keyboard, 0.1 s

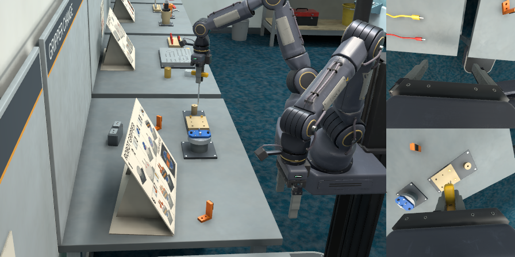R 61 714 1961, 0 100 0, 37 0 93, 17. L 278 714 1072, 0 100 0, -11 0 99, 110. Base. Camera 921, 2 43 90, 100 -5 0

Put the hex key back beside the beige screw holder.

R> a3 f3 w22 q7 x16
